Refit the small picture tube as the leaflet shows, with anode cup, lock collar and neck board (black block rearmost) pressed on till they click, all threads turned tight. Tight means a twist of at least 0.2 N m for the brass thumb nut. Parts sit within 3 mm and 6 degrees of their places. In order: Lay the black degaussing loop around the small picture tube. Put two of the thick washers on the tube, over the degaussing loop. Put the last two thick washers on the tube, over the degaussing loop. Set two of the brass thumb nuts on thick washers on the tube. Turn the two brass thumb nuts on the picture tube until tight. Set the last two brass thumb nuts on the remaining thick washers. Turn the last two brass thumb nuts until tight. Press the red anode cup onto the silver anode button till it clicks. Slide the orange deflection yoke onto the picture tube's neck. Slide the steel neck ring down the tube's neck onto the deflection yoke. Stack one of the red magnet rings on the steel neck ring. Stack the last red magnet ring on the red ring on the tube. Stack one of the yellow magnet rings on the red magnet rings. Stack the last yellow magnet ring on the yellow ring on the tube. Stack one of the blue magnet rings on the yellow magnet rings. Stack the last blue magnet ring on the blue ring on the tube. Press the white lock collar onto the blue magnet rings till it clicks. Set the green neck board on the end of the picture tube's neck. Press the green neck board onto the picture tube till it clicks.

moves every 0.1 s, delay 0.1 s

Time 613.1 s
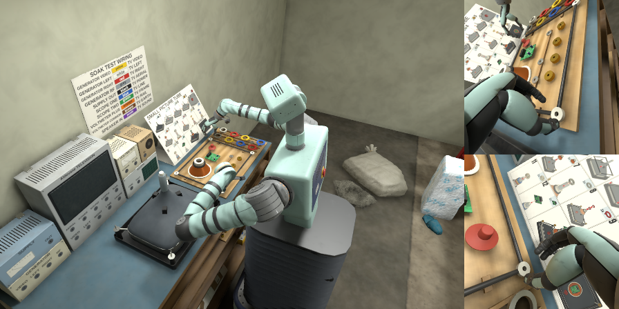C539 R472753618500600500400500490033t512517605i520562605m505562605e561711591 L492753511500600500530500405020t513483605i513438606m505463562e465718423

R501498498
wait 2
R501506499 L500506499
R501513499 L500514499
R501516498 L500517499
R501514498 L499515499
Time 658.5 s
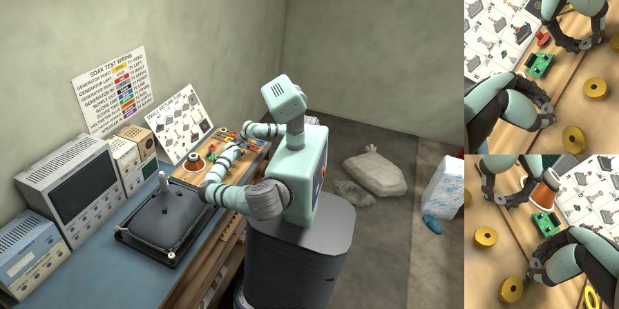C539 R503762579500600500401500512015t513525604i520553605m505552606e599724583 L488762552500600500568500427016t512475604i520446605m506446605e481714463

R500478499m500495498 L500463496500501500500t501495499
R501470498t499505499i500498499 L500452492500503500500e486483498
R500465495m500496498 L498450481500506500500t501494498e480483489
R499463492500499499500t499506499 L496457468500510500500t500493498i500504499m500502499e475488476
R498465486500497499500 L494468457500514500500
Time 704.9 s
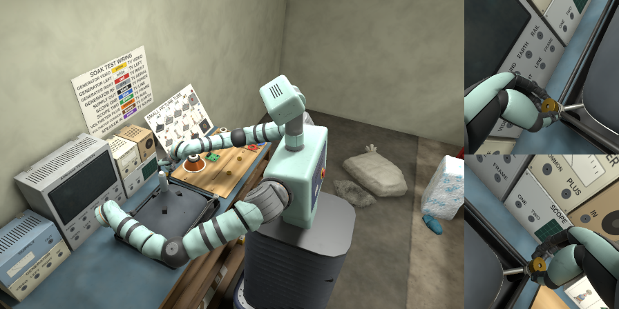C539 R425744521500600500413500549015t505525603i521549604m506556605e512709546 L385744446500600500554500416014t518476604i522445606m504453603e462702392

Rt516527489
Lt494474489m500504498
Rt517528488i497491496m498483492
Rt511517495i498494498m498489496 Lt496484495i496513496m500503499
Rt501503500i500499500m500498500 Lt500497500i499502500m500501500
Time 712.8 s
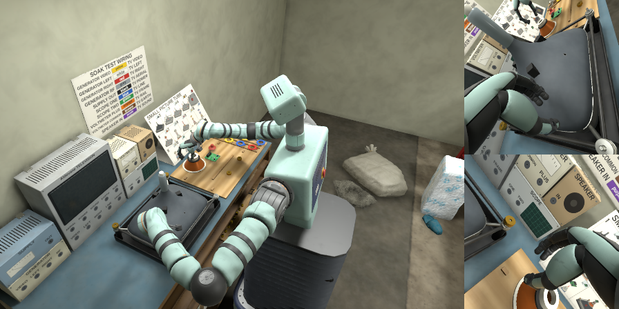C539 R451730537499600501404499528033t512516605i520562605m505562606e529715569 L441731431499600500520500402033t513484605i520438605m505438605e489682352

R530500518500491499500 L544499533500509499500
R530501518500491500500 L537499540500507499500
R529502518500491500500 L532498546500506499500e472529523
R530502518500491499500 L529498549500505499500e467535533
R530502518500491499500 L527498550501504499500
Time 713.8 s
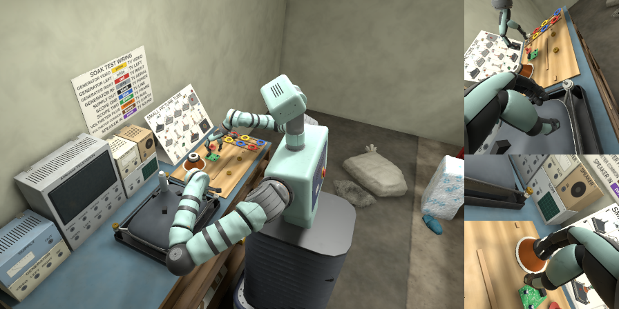C539 R485734557499600500400499492033t512516605i520562605m505562606e570716590 L477732482500600499503499400033t513484605i520438605m505438605e464704389

R529506517500491499500 L522504550501494500500e489518562
R529506516500491500500 L521505550501492500500e495515562
R529506516500491500500 L519507551501490500500e500513561
R529506516500491499500 L519507551501488500500e506511561
R528508516500492499500 L518508550501487500500e511510559
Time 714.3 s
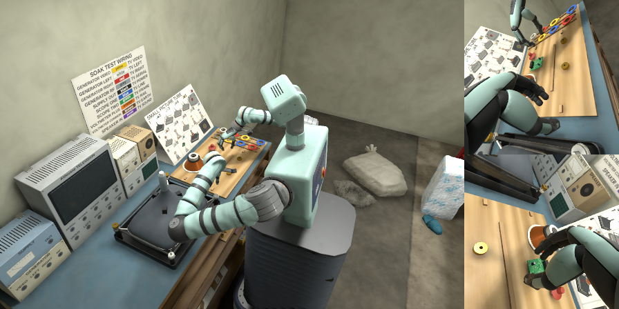C539 R500738567500600500403500474033t512516605i520562605m505562606e591714591 L488736511500600499519499402033t513484605i520438605m505438605e461711423

R527509516500492500500e530501493 L518508551501487500500e516508557
R525514514501492500500e526505490 L518508551501487500500
R522519511501493499500e522508489 L517509550501487500500
R516523507500496499500 L516518545501489500500
R509524504500498500500 L513528538501490501500
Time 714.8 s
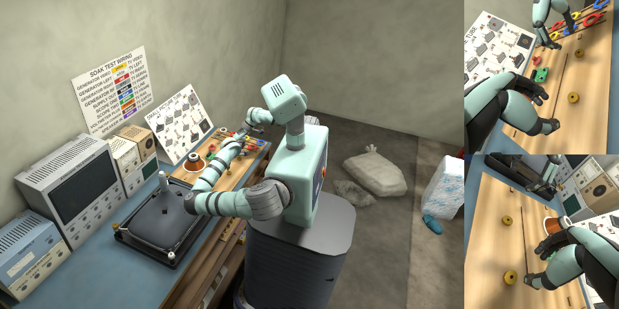C539 R513747574500600500407500462033t512516605i520562605m505562606e605717585 L497742539500600499541499409033t513484605i520438605m505438605e473714453

R504521501 L508531524501493501500
R501515499 L503529509
R500507498 L501519501
hold
L500501498501499499500
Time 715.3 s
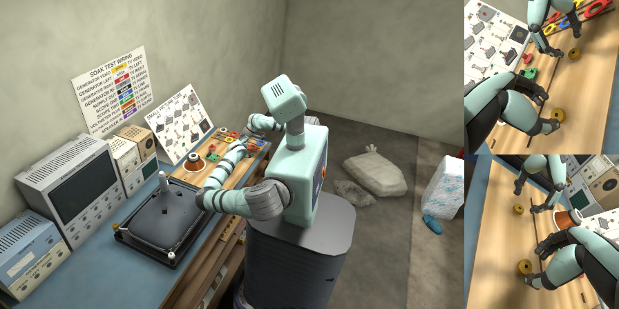C539 R514755575500600500408500462033t512516605i520562605m505562606e606721582 L500754546499600499546500411033t513484605i520438605m505438605e479718457

hold
hold
hold
R500498498 L499498498
R499498497 L499498497
hold
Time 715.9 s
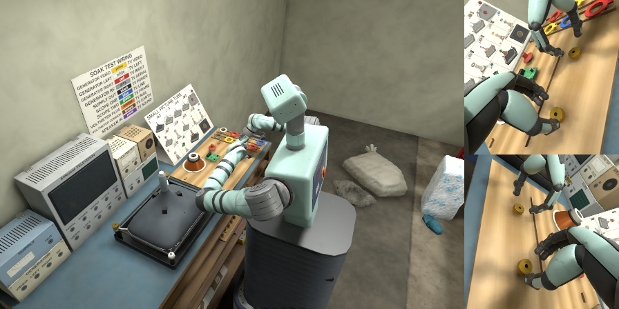C539 R514755575500600500408500462033t512516605i520562605m505562606e606721582 L499755545500600500547500412033t513484605i520438605m505438605e479719457

L500499498
R500498499500499500500
hold
R501500499 L500500499
R501507498 L501506500
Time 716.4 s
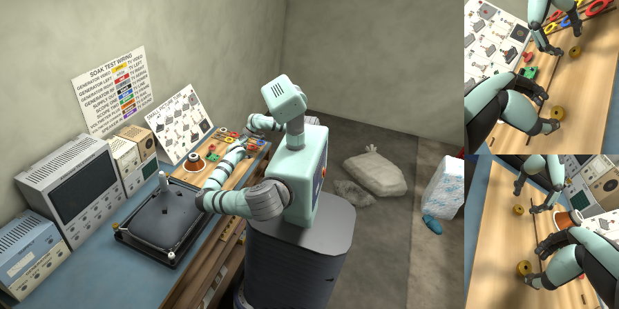C539 R513755575500600500408500461033t512516605i520562605m505562606e606721582 L499755545500600500547500412033t513484605i520438605m505438605e479719456

R501513498 L501512500
R501514498 L501514499
R501512498e499510492 L501512499
L501507499
R500500499
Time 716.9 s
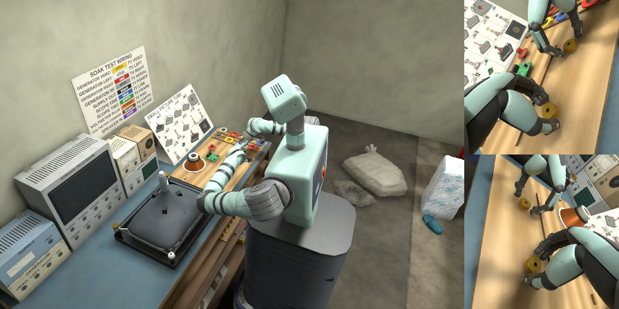C539 R514762574500600500408500461033t512516605i520562605m505562606e606725579 L499762546500600500547500412033t513484605i520438605m505438605e481721456

L500498498
hold
Rt501504500i500497500m500496500 Lt500497500i500502500m500503500
Rt501506500i500495500m500494500 Lt500495500i500504500m500504500
Lm500504500
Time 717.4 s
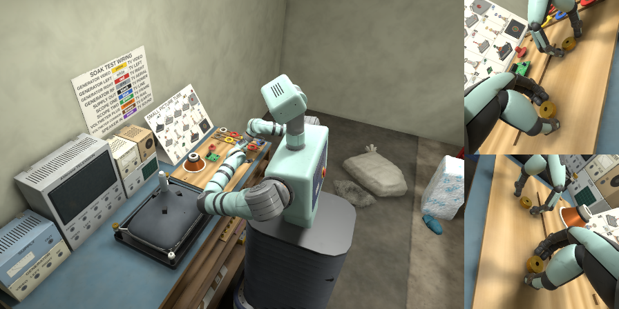C539 R513762574500600500408500461030t512518605i520561605m505560606e606725579 L499762545500600500547500412031t513483605i520439605m505439605e480721456

Rt500506500i500495500m500494500 Lt499495500i500504500m500504500
Rt500505500i500495500m500494500 Lt499495500i500504500m500504500
Rt500502500i500495500m500494500 Li500504500m500504500
R501499499t500502499i499499500m500498499 Lt500501500i500504500m500502500
R501499499t500507498i499498499m500497498 Lt500499499i499500500m501500500
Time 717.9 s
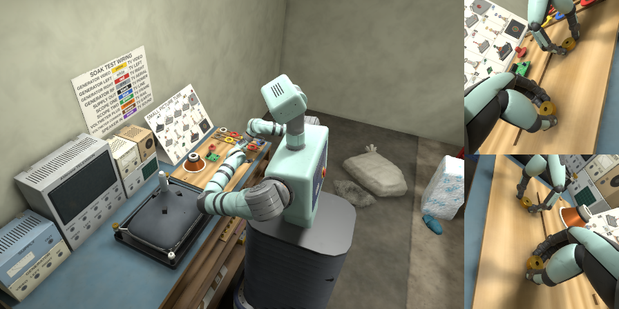C539 R513762574500600500408500461020t513522605i521555606m506554606e606725579 L499762545500600500547500412021t513478605i521445605m505444605e480721456

Rt501512497i499497499m500496498 Lt501494499i499501500m500502500
Rt501512497m500495498 Lt501489498i499502500m500503499
R500497499 L501495499t501489497i500504499m500504498
R500490499i499496499 L500483499i500505499m500506498
R500481499i499495499 L500469498t500490498e493487504
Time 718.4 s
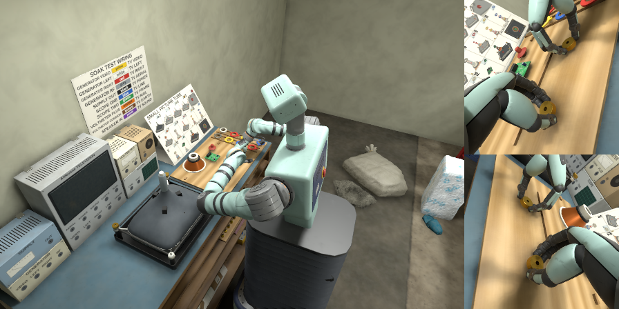C539 R513762574500600500408500461018t513524604i520555605m506554606e606725579 L499761545500600500547500412019t513476604i520445606m505444605e480721456

R501473498 L499457494500501500500
R501467497 L497451488500503500500
R499464494500499500500e494482515 L493454476500506500500
R496464489500497500500e490483515 L489462465500509500500
R495468483500495500500e487483514 L485475455499511500500
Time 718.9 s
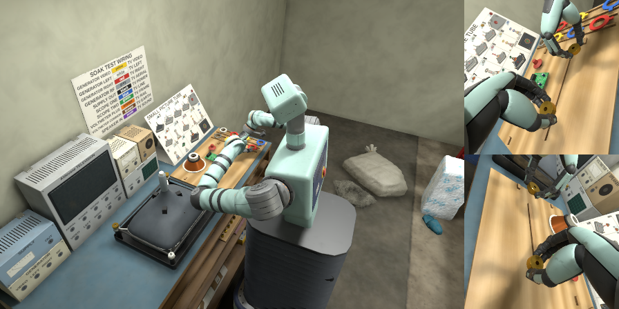C539 R513748573499600500408500460018t513524604i520555606m506554606e605717585 L498740540500600501543500410019t513476605i521445605m506444605e473714454

R493471478500493500500e483485513 L483486450499512500500
R491477472500491500500e478490511 L483493447499512500500
R490483468500490500500e475495509 L483495447499513500500
R490489466499490500500e472500506 L484496447499513500500
R490493465499489500500e470504504 L483495447499512500500
